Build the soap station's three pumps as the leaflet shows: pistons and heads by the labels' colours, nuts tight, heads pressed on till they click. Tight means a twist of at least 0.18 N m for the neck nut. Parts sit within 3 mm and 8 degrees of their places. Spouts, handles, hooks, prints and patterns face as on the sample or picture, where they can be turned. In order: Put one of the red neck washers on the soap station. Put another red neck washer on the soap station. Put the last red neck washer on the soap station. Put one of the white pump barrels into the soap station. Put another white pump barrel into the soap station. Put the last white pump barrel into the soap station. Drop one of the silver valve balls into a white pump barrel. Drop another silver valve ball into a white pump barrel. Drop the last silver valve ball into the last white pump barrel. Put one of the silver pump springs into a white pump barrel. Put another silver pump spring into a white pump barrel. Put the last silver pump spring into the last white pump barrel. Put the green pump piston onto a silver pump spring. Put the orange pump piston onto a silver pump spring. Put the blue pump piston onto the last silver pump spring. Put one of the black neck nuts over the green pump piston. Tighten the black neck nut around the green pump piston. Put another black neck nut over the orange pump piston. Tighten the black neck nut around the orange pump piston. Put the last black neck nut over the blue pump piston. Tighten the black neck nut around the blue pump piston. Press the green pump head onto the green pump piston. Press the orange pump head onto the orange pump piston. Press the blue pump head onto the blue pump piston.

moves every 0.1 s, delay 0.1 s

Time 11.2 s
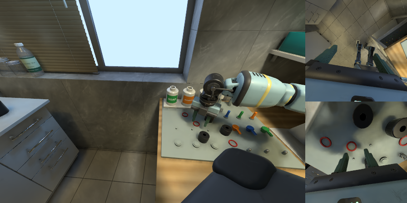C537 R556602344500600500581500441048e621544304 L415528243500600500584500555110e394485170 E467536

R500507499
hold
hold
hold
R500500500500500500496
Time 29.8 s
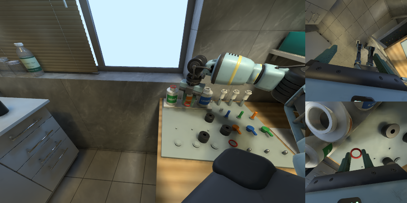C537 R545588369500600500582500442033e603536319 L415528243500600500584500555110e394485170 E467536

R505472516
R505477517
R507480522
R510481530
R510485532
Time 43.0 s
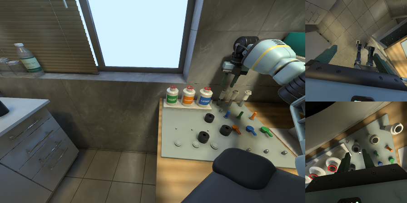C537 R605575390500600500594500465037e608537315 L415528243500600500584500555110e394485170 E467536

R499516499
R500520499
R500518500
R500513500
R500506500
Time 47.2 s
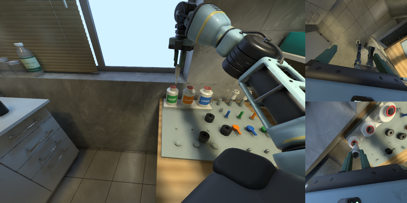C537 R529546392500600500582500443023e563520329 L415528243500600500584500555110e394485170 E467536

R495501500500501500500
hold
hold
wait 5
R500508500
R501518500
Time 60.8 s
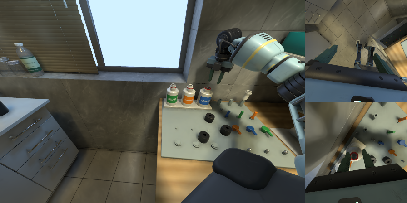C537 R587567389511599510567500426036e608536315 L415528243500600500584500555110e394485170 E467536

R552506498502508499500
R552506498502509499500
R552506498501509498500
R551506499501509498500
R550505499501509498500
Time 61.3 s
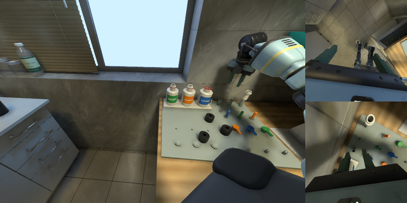C537 R616571388515598510554501416036e615539309 L415528243500600500584500555110e394485170 E467536

R548505498501508498500
R539504498501506498500
R527503499500505499500
R515502500500503499500
R507501501
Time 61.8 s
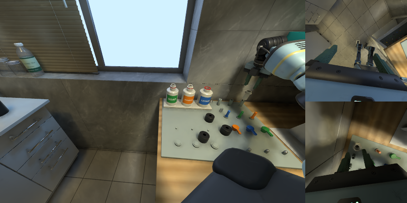C537 R638574387518598509542500409036e616539309 L415528243500600500584500555110e394485170 E467536

R503500500
hold
hold
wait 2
R500509500
R500517500
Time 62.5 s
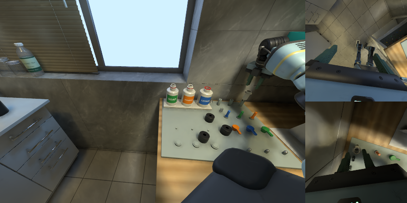C537 R640574387519598509542500409036e616539309 L415528243500600500584500555110e394485170 E467536

R500520500
R500518500
R501512500
R500506500
hold
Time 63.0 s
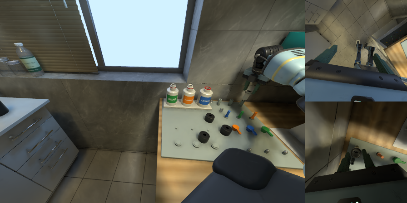C537 R640582387519598509542500409036e617542307 L415528243500600500584500555110e394485170 E467536

R500501500
hold
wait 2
R500500500500501500495
hold
R499500500500500500495
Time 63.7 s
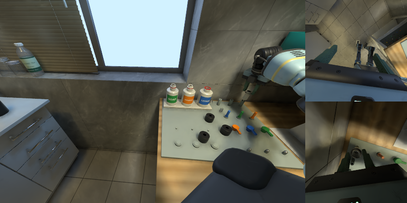C537 R640583387519598509541500409032e617542307 L415528243500600500584500555110e394485170 E467536

hold
R500500500500500500495
hold
R500500500500500500495
hold
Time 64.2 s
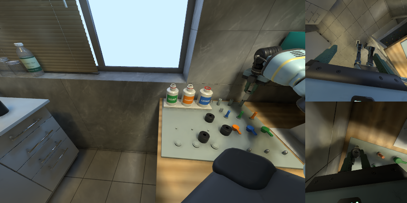C537 R640583387519598509541500409024e617542307 L415528243500600500584500555110e394485170 E467536

R500500500500500500495
hold
R500495500
R500485500
R500476500
R500470500
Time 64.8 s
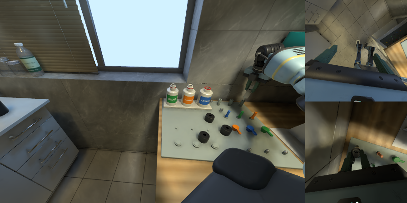C537 R640579387519598509541500409023e617541307 L415528243500600500584500555110e394485170 E467536

R496465500500499500500
R488461500500497500500
R479466500500495499500e495487503
R471477501500493499500
R464484501499491500500
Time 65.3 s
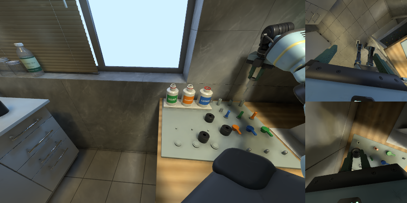C537 R633561387519598510546501411023e613536310 L415528243500600500584500555110e394485170 E467536

R455486501499490501500
R449485501500488500500
R448485501500488500500
R449485501500488501500
R449485501499488501500
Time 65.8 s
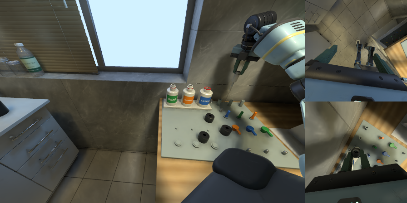C537 R608552388516598514564500423023e611534312 L415528243500600500584500555110e394485170 E467536

R449487501499488500500
R449488501500488500500
R455490500500489500500
R465494500500491501500
R478498500500495501500e493495504
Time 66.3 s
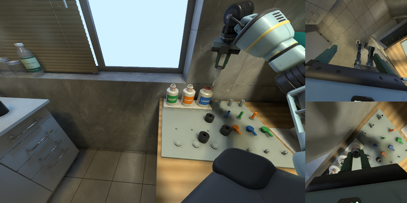C537 R582546388513598517579500439023e603531318 L415528243500600500584500555110e394485170 E467536

R489501500500497500500e498496500
R496502500
hold
R500500501
hold
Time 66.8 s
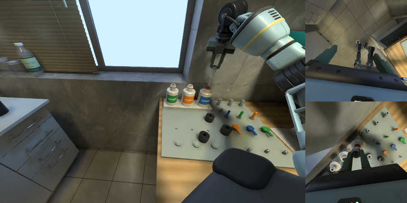C537 R577546388512598517581500442023e601529319 L415528243500600500584500555110e394485170 E467536

hold
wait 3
R500509499
R500519499
R500529499
R500535499
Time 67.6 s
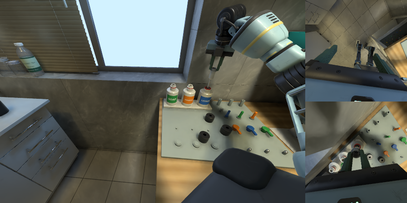C537 R577550388513598517581500442023e603531318 L415528243500600500584500555110e394485170 E467536

R500531499
R500522500
R500514500
R499511500
R499514500
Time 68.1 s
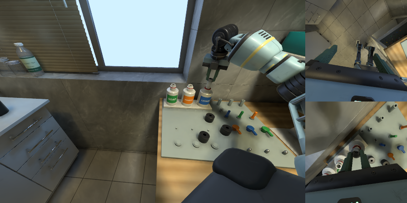C537 R577564388512598517581500442023e607536316 L415528243500600500584500555110e394485170 E467536

R500518500
R501519500
R500518500
R500513500
R500507500500500500510
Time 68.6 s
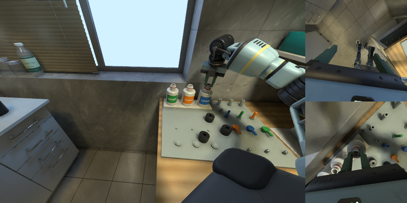C537 R577573388512598517581500442023e609539315 L415528243500600500584500555110e394485170 E467536

hold
hold
hold
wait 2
R500490499
R501482497500500500495
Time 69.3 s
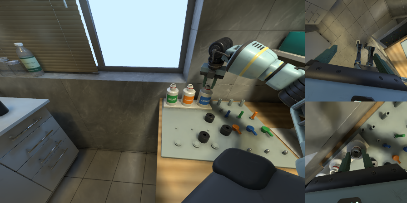C537 R577575388513598517581500442033e609539315 L415528243500600500584500555110e394485170 E467536

R503487488499500501500
R506498477498500501495
R511508465498500502500
R513515456497500502500
R514519451496500502500
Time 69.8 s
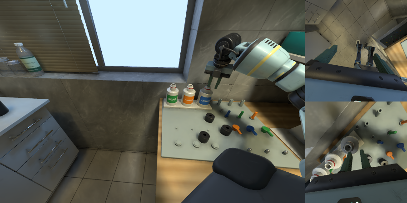C537 R580571378511598516581500442024e615540309 L415528243500600500584500555110e394485170 E467536

R513520450496500503500
R513520449496500503500
R513519450496500503500e524511460 Le499500500
R514520450496500503500e521513458
R514520450496500503500e519511456
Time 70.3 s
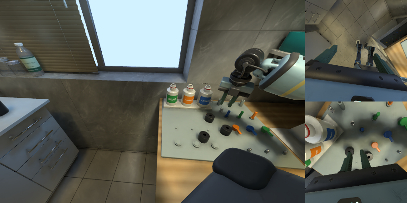C537 R586581354507599511581500442024e631546289 L415528243500600500584500555110e394485170 E467536

R514520450496500502500e516510454
R513519450496500502500e514511451
R513519451496500503500e511504450
R513518453496500503500e507497449
R511515461497500502500
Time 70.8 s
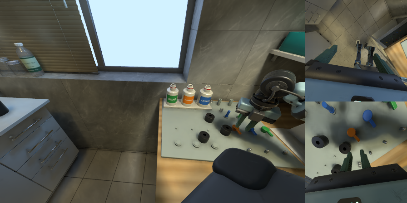C537 R594593324502600504581501442024e639551262 L415528243500600500584500555110e394485170 E467536

R507510472498500501500
R504506484
R502503493
R501501498499500500500
hold
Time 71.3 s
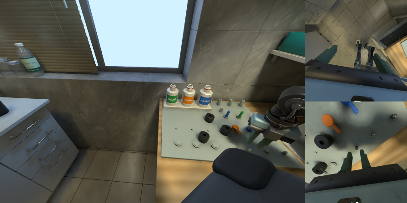C537 R598598311500600501581500442024e640550247 L415528243500600500584500555110e394485171 E467536

R500500500
hold
hold
R501508500
R502517500e500504497
R502520500
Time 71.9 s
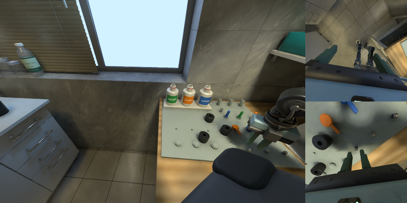C537 R598600311500600500582500442024e640550247 L415528243500600500584500555110e394485170 E467536

R501518500
R500512500
R500506500
hold
hold
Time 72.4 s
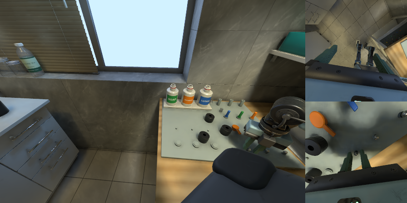C537 R598607311500600500582500442024e640551246 L415528243500600500584500555110e394485170 E467536

R500500500
hold
hold
R500500500500500500497
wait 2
R500500500500500500497
hold
R500500500500500500497
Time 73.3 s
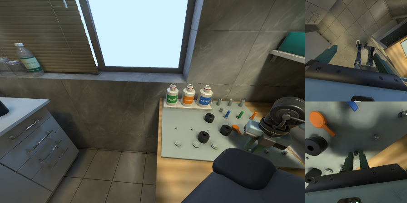C537 R598607311500600500582500442018e640551246 L415528243500600500584500555110e394485170 E467536

hold
R500500500500500500497
hold
R500500500500500500497
hold
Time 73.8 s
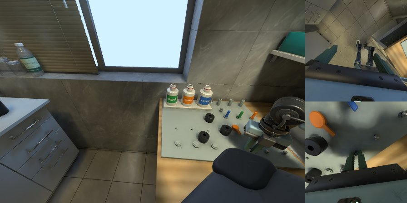C537 R598607311500600500582500442012e640551246 L415528243500600500584500555110e394485170 E467536

hold
R500495500
R499486501500500500497
R495477506e500501510
R488471515e500500525
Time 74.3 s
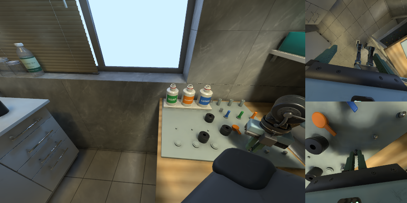C537 R598605311500600500581500442011e640550246 L415528243500600500584500555110e394485170 E467536

R480472523e499497539 Le500498500
R475480529e495494547
R472485533e492494552
R469485535e488493554
R468484537e484493553
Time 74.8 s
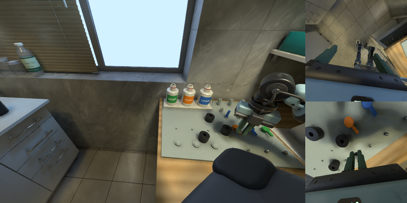C537 R587591324500600500581500442011e638548267 L415528243500600500584500555110e394485170 E467536

R468485537
R468485537
R468484537
R468484537
R467484537
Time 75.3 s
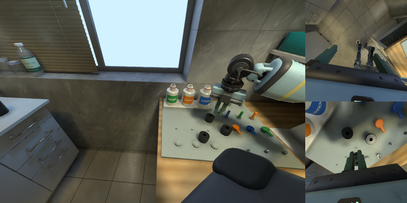C537 R570583344500600500581500442011e627544295 L415528243500600500584500555110e394485170 E467536

R468484537
R468485537
R468485537e463489531 Le500500499
R468485537e460487529
R468483537e458486526
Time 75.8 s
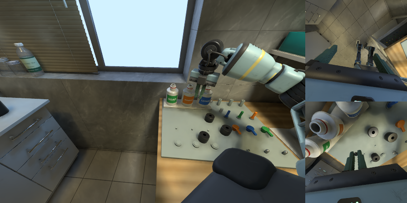C537 R552574364500600499581500442011e608540316 L415528243500600500584500555110e394485170 E467536

R468484537e455488524
R468484537
R469485537
R473487532
R480490525
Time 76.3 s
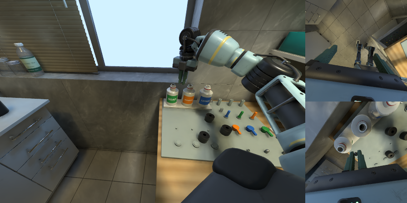C537 R534565385500600499581500442011e581533328 L415528243500600500584500555110e394485170 E467536

R488493517
R494496509
R498499504
hold
hold
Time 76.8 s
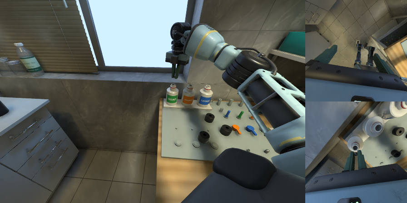C537 R528562392500600500581500442011e568530331 L415528243500600500584500555110e394485170 E467536

R500500500
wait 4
R499509500
R498518500
R499522501
R499521500
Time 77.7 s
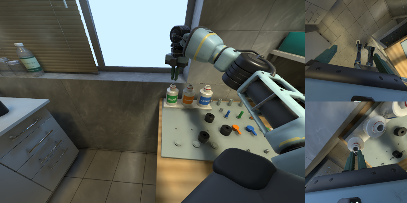C537 R527566393500600500582500442011e569531331 L415528243500600500584500555110e394485170 E467536

R500514500
R500507500500500500511
hold
hold
hold
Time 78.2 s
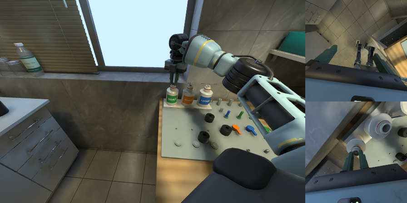C537 R527572393500600500581500442022e570535331 L415528243500600500584500555110e394485170 E467536

hold
hold
hold
R502492498
R506485494500500500503
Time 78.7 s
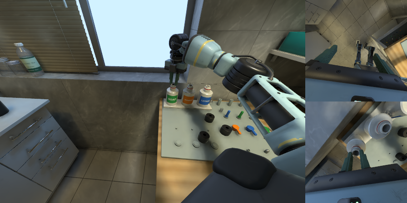C537 R527572393500600500581500442022e570535331 L415528243500600500584500555110e394485170 E467536

R515491485
R526503476
R534510469
R537513465
R538513463
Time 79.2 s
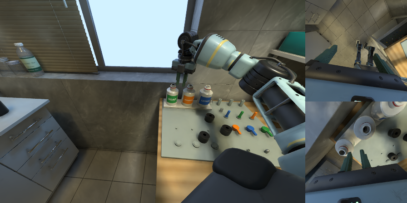C537 R538570383500600500581500442025e587536327 L415528243500600500584500555110e394485170 E467536

R539513463
R539514463
R538514463
R538514463
R539513463
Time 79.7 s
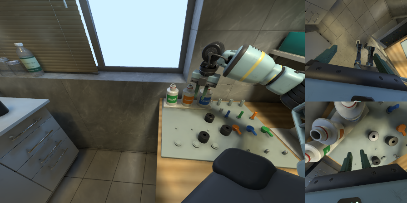C537 R558578363500600501581500442025e613542312 L415528243500600500584500555110e394485170 E467536

R539513464
R538513464e531506457
R538513464e528509454 Le500501500
R538513464e525509451
R538513464e521507449
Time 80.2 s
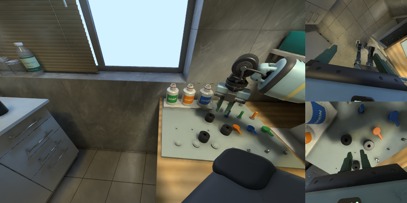C537 R577584345500600501581500442025e631545288 L415527243500600500584500555110e394485170 E467536

R538514463e517506447
R538513463e513506445
R539513464e509507444
R539513465e505507443
R536512466e501505446
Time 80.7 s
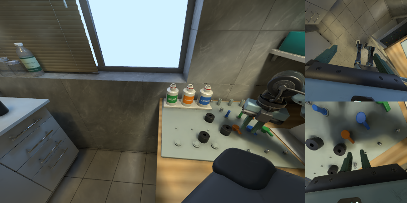C537 R598592325500600500581500442025e640549258 L415528243500600500584500555110e394485170 E467536

R529510472e498504458
R522507480e497504470
R513505488e498503481
R506502494e499499491
R502501498e500498497
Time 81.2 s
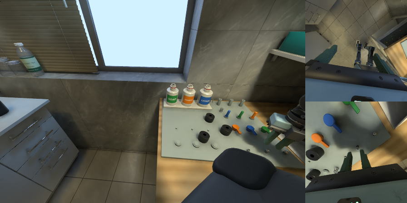C537 R615598309500600500581500442025e639552237 L415528243500600500584500555110e394485170 E467536

R501500500
R500500501500501500500
hold
R500500500
hold
